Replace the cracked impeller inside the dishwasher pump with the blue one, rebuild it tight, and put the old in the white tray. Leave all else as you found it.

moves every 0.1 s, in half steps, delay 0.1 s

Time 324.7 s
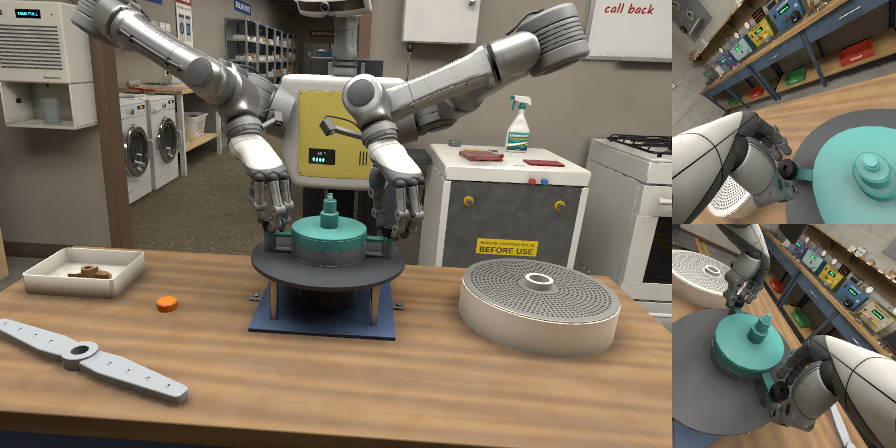C518 R473567460500600500555500417035t514525634i525577635m507576635r489544572e387482515 L525567456500600500445500583034t514475634i526425636m506424635r489457571e595487488

Ri500496500m500495500 Lt501496500i500506500m500505500
R503496504498502499500t500503500i500496500m500495500 L501496503500502500500t501496500i500506500m500505500
R501496503500504500500i500496500m500495500 L501498503500502500500t501496500i500506500m500505500
R501498503500506500500t500503500i500496500m500495500 L501498503500506500500t501496500i500507500m500505500
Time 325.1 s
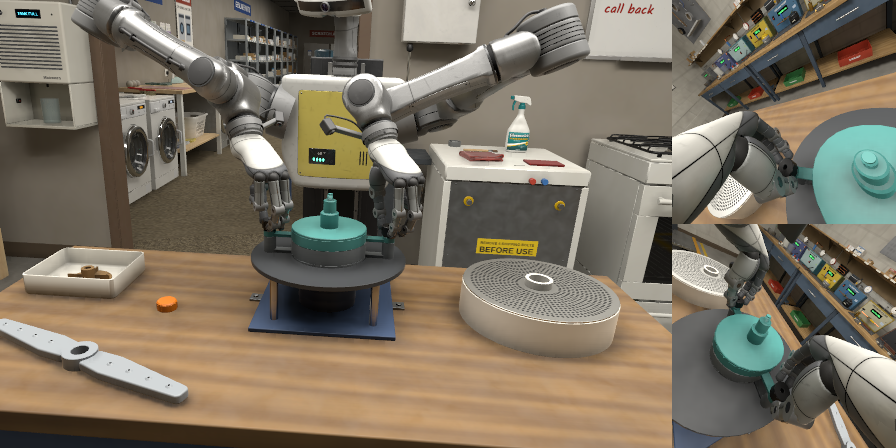C518 R473567460500600500554500416025t515529634i525571635m507569635r489544572e387481515 L525567456500600500446500584023t515470634i526432636m506430635r489457571e595487488

R501500503500510500500t500503500i500496500m500495500 L501498503500510500500t500501500i500502499m500505500
R501500503500522500500t500503501i500496501m500499500 L502498501500522500500t500499500i499503499m501500500
R501498503499540502500t500499500i500496500 L501500503499540502500t501491498i499506498m500503499r500500499e536508513
R502500505501570503500t500503499i500499499m500496498 L503500504499570502500t502482495i498510497m500505497r500500497
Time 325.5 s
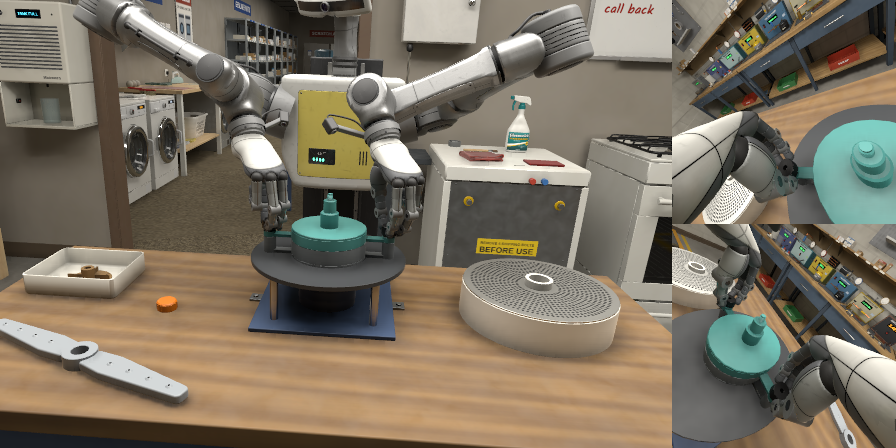C518 R473567460500600500544500410022t515530635i526568636m507568636r489544572e389480515 L525566456500600500456500590021t515471635i526434636m507432636r489457571e598488488

R503500504501598503500t501512497i499495498m500492497r500500497 L503500504499598502500t502482495m499507497
R504500502499612502500t502519494i498491496m499488495e605470449 L503500504500612500500t502481494i498510496m500508496r500500497e604530552
R503498504499616502500t502520494i498490497m499488495r500500497 L503500504501616503500t502480493i498512496m500508496r500500497
R501498503501616503500t502521493m499488495r500500497 L504500502501616503500t502479493m500509496r500500497
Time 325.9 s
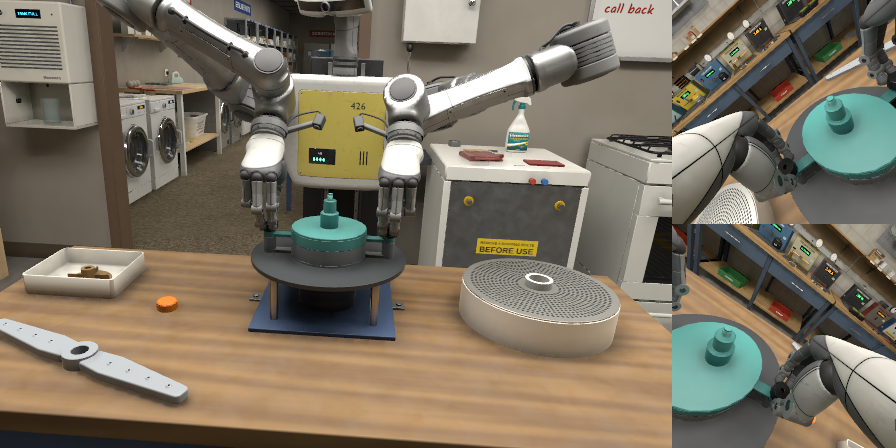C518 R473567460501600500468500405018t516532634i525567635m506567635r489544569e408472506 L525567457501600501533499595018t516468634i526434635m507433635r489456567e618493498

R501498503501614503500t501520494r500500497e606500451 L504500502501614503500t502480493r500500497e543488543
R501498503501598503500t501520493r500500497 L502498501501598503500t502480494r500499497e509462527
R501498503501582503500t501520493r500500497 L502498501501582503500t501481494i497513496r500499497
R501498503501574503500t501520493r500501497 L501498498499572502500t501481494r500499497
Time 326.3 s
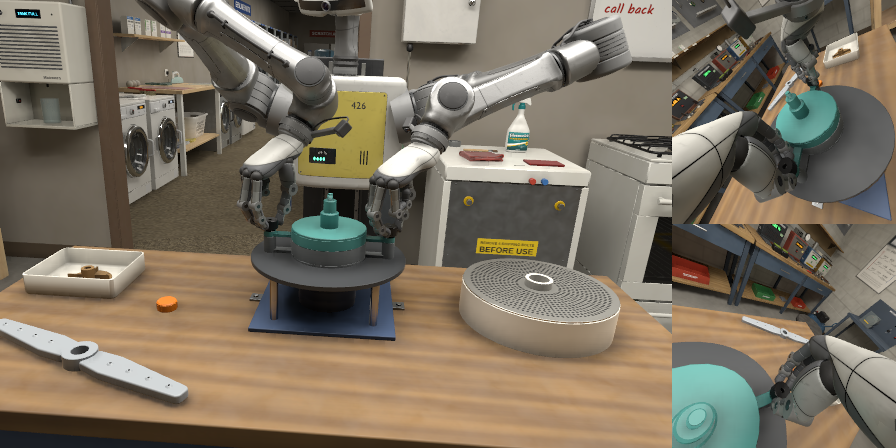C518 R473567460500600500414500449018t516532634i525567635m506566635r489544565e425473498 L525567457501600500586499550018t516467634i527434636m507432635r489456563e623487505

R501498503502576501500t501520494r500501497 L501498498500574500500t501481494r500499498e493530479
R501498503502578501500t501520494i499490497r500501497 L500498500500578500500t501480494e502578463
R502498501502582501500t501519494 L500500500502584501500t501480494r500498499
R501498503500594500500t501519494r500501498 L500498500502596501500t501480494
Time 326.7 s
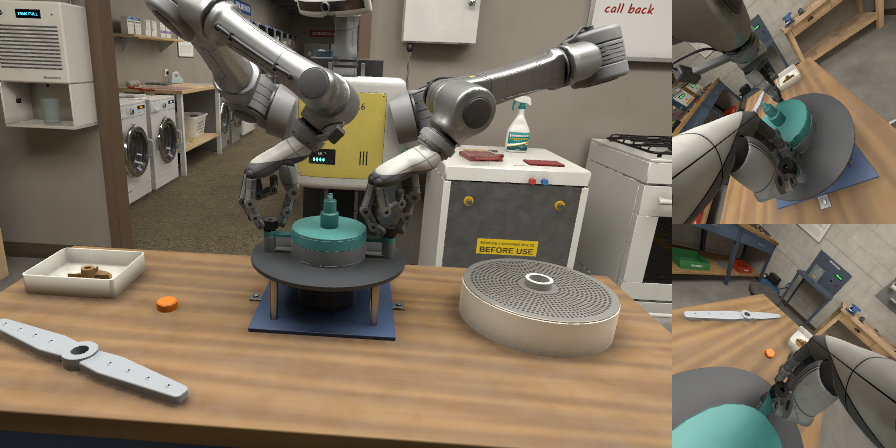C518 R473567460500600500400500503018t516533634i526567635m506567636r489545561e432478494 L526567456501600499600499498018t516467634i526433636m507432635r489454561e622497500

R499498502500606500500t501519494e510540478 L499498502502608501500t501481494i497514495
R499498502501612498500t500519494r500501499 L497498501502616501500t501481494
R499498502501614498500t500519494 L497498501503616499500t501481494e408542433
R499498502501614498500t500519494 L497498501501616498500t501481493
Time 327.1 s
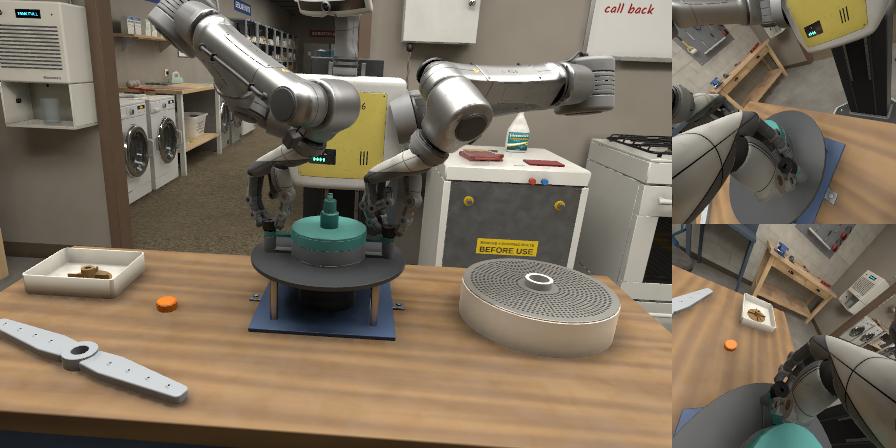C518 R473567460500600500431500572018t516533634i527567635m506567636r489546560e431486490 L526567456499600499570500428018t516467634i526433636m507432635r489453560e609508488

R499498502500610500500t500519494e461530497 L497498501501612498500t501481493e399510447
R499498502500592500500t500519494 L499498502501594498500t501481493
R499498502500568500500t500519494 L499496502501570498500t501481494
R501498503501544498500t500519494 L499496502501546498500t501481494e453506482
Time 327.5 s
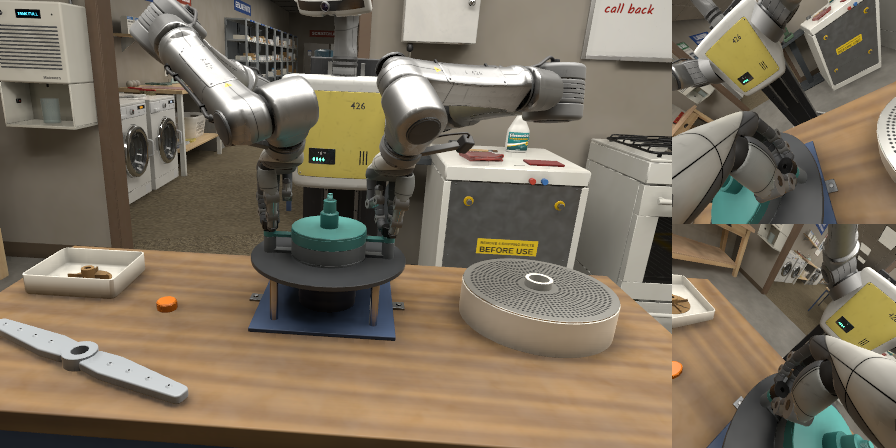C518 R473567460500600500485500599018t516533634i526567635m506567636r489546560e425489490 L526567457499600500516500401018t516467634i526434636m507433635r489453560e597509481

R501496503501526498500t500519494 L499496502499528497500t501480494
R501498503498514499500t500519494 L499496502499514497500t501480494
Rt500519494 Lt501480494
R501496503500500500500t500519494 L499496502500502500500t501480494
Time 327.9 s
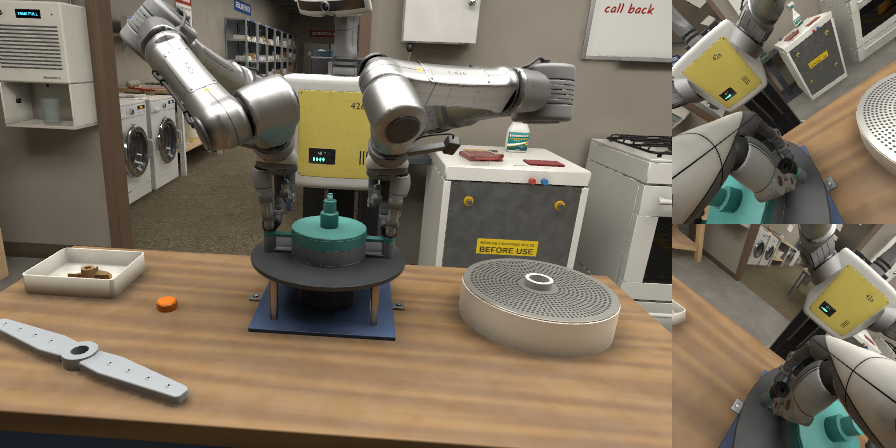C518 R473567460500600500503500600018t516533634i526567635m506566635r489546560e420490491 L525567456500600500498500400018t516467634i526434636m507433635r489453560e591510479

Rt500519494 Lt501480494
Rt500519494 Lt501480494
Rt500515496i498493498m500491497 Lt501485496i498510497m500507498
Rt500505499i499498499m500497499 Lt500495499i500503499m500502499
R499498502498498499500t500499500i500501500m500501500 L499498502500498500500t500501500i500499500m500499500
R499498502498496499500 L499498502500496500500
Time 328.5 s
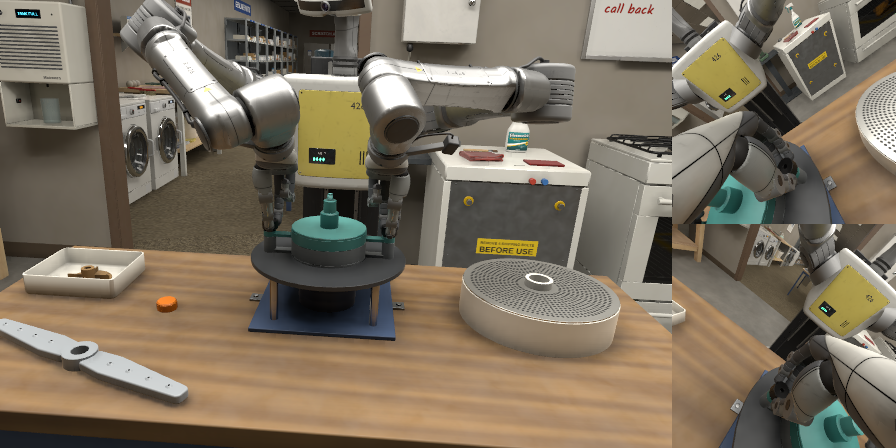C518 R473567460500600500502500600020t515531634i526568635m506567636r489546560e420490491 L525567456500600500498500400020t515468634i526433636m507431635r489453560e591510479

R501498503500492500500i500501500 L499498502500492500500t500501500i499500500
R501498503500482500500t500499500m500500499 L499498502500482500500i500499500m500499500
R501498503500466500500t500497500i500503500m500503500 L501498503500466500500t500503500i500497500m500497500
R501498503500434500500t499493500i500507500m500509500r500499503e546494491 L501498503500434500500t499506500i499492499m500493500r500501503e545492517
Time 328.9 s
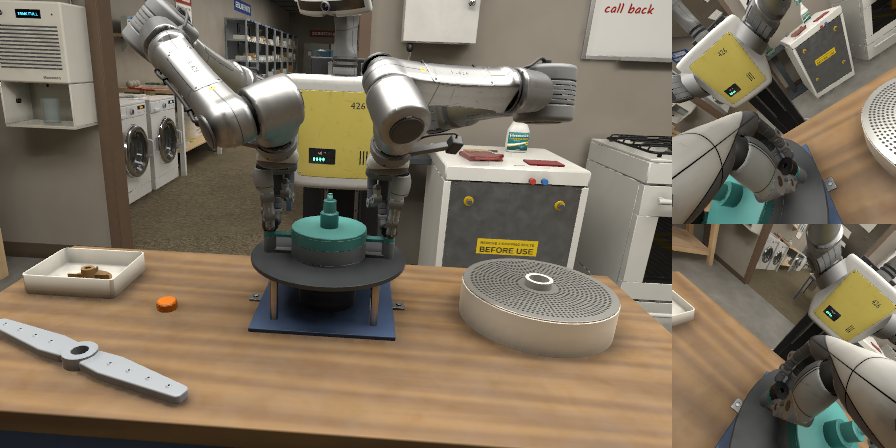C518 R473567460501600500489500599023t515530634i526570635m506569635r489546560e422490490 L525567456500600500511500401024t515470634i526430636m507429635r489453560e594510480

R501498503499404502500t499493500i500508500m500511500r500499506 L501498503498404499500t499507500i499489499m500492500r500501505
R503498504499388502500t499496500m500507500r500499507 L503498504497388501500i500493499m500495500r500501506e586478544
R502498505499382502500i499502500m501502500r500499506 L502498505499382502500i500498500r500501506
R498498504499382502500r500499505e528464511 L500496504499382502500r500501505e587466560
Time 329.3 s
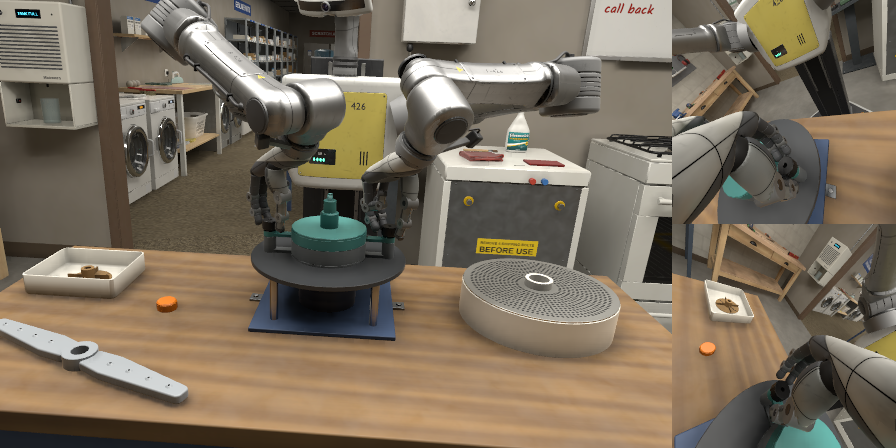C518 R473567460501600501425500566038t514524634i526578635m506579636r489545567e431486490 L526567456501600500575499434038t514476634i526421635m507422635r489455567e610505488

R496498503497384501500r500499504 L498498504499384502500r500502504
R496498503498390499500 L499498502497390501500e555444560
R498498504500398500500 L499498502497398501500r500501502e532430553
R496498503499408502500 L499498502496408503500e509424545
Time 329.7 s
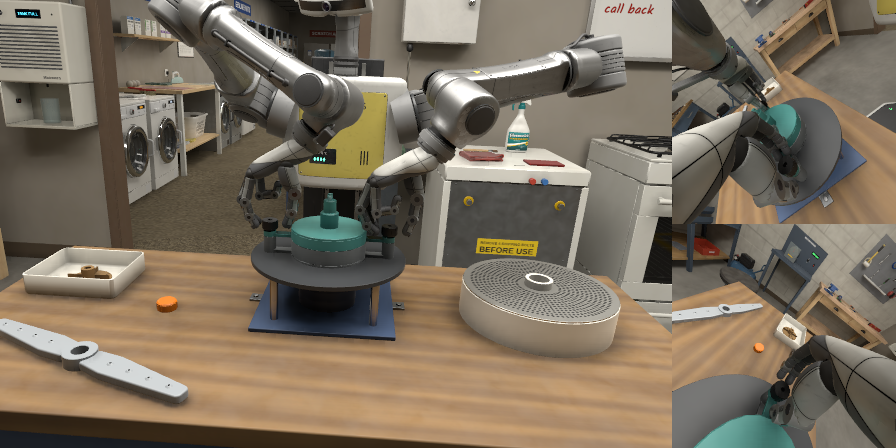C518 R473567460500600501400500494038t514524634i525577635m507578636r489544571e431478494 L526567456502600501600498506038t514477634i525422635m507423635r489457571e621493500

R496498503497418501500 L497498505498418504500
R499498502498426499500 L497498507499426502500e513496515
R499498502500424500500e458482522 L497500505500424500500e519534498
R499500502500414500500 L498500504498412499500
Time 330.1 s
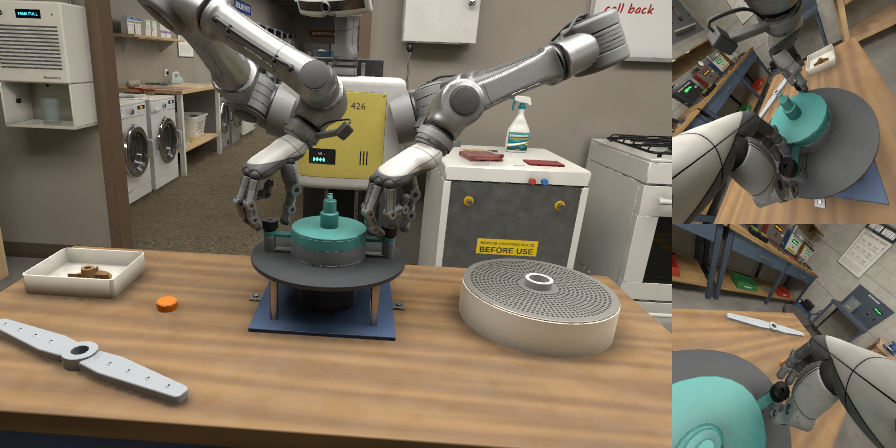C518 R473567460499600500419500441038t514524634i525577635m507578636r489544571e424473499 L526567457501600502581498558038t514477634i525422635m507423635r489457572e624489505

R499498502501402498500 L499498502497400501500
R496498503499394497500e403504540 L495498502496392500500e455510456
R494498504499388497500 L495498502498386499500
R496498505499384497500 L495498502499384497500e401478439
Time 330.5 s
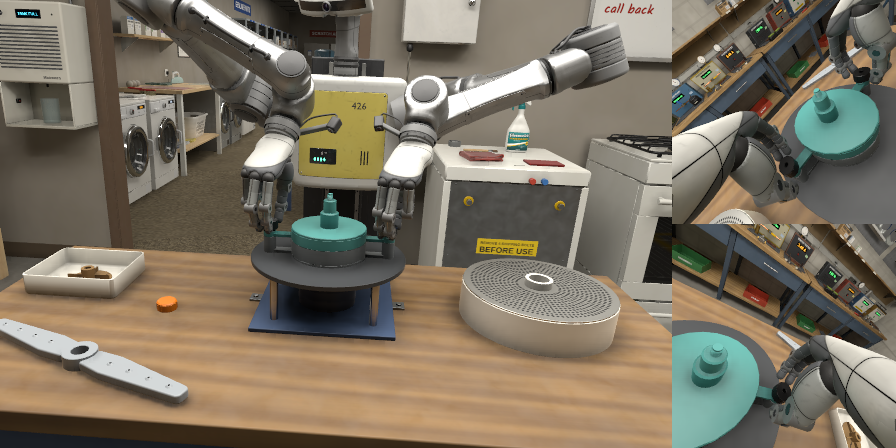C518 R473567460499600500471500404038t514524634i525577635m507578636r489544571e411472504 L526567456499600501530500595038t514477634i525422635m507423635r489457572e620493500

R496498503499388497500 L497498501499388497500
R497498501499410497500e423534536 L499498502498408495500
R498498499500434496500 L501498503500432496500
R502498501502458496500 L503498504500456496500
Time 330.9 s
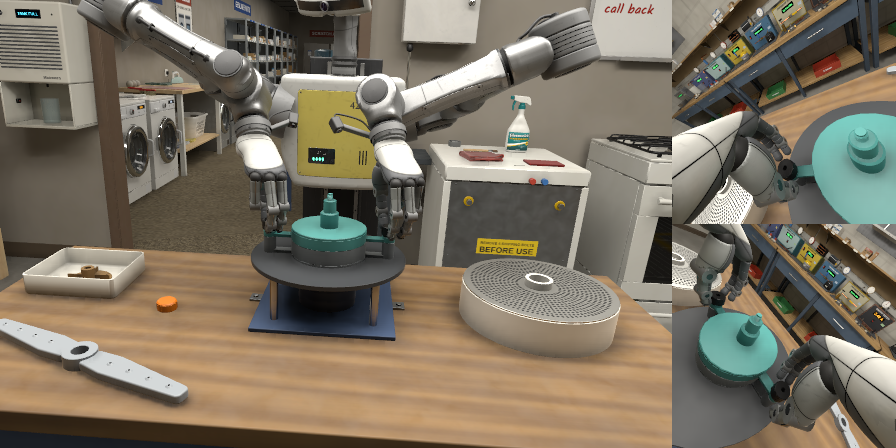C518 R473567460499600500546500411038t514524634i525577635m507578636r489544571e390479514 L525567456499600500455500589038t514477634i525422635m507423635r489457572e599488489

R502496501501476498500 L505498504499474497500
R502498501501488498500 L502500505501488498500
hold
hold
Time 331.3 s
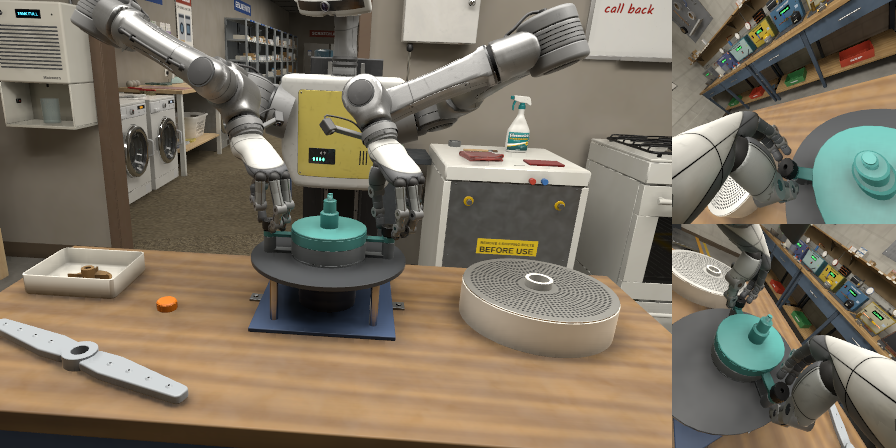C518 R473567460499600500556500417038t514524634i525577635m507578636r489544571e387482515 L525567457500600500445500583038t514477634i525422635m507423635r489457572e595487487

L502498501
Rt500502500i500498500m500497500 Lt500498500i500502500m500502500
R501498503498502499500t501505500i500495500m500494500 Lt501495500i500505500m500505500
Li500505500
R501498503500502500500t501504500i500495500m500494500 L501498503500502500500t501495500i500505500m500505500
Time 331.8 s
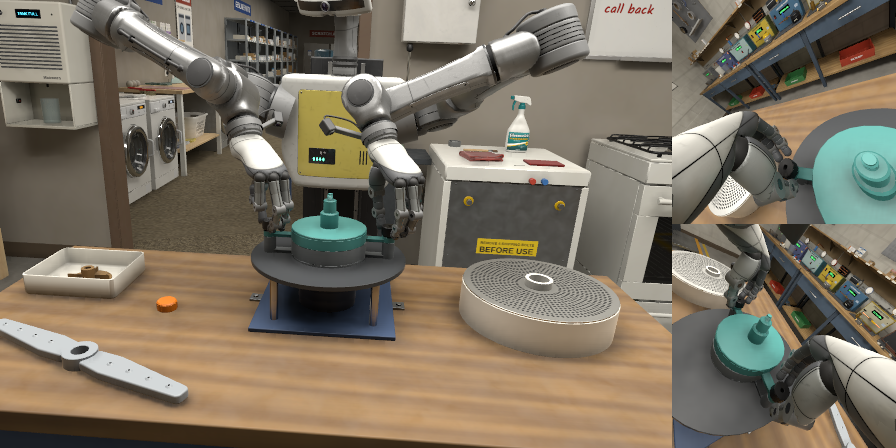C518 R473567460500600500555500417031t515527634i525574635m507574636r489544571e387482515 L525567456500600500445500583032t515474634i525425635m507426635r489457572e595487487

Rt501504500i500495500m500494500 Lt501496500i500505500m500505500
R502498501500502500500i500495500m500494500 L501500503500502500500t501496500i500505500m500505500
R501498503500504500500t501504500i500495500m500494499 L502500501500504500500t501496500i500505500m500505500
R501498503500506500500t500499500i500495500m500499499 L502498501500506500500t500501500i500505500m500505500
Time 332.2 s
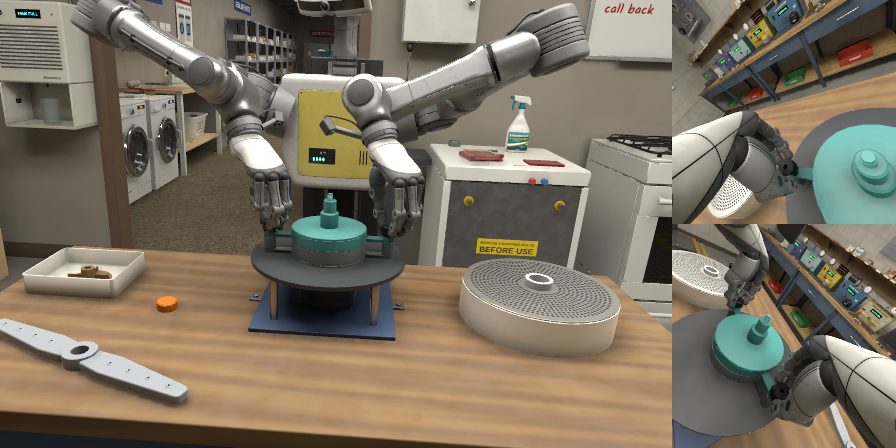C518 R473567460500600500554500416022t515530634i526568636m507568636r489544571e387482515 L525567456500600500447500585022t515470634i525432636m507432635r489457572e596488488

R501498503500512500500t500504499i500498499m499496498 L503498504500510500500i500506500m500499500e509498504
R501500503499524502500t501512497i499495498m499493497r500500498 L501498503499524502500t501494499i500502499m500502499e518502509
R502500505501542503500t502519494i498492497m499490496r500500497 L501498503499544502500t502484496i499505497m500505497r500500497
R502498505501574503500t501515496i499493498m500492497r500500497e563464471 L501500503499574502500t502477493i498508496m500510496
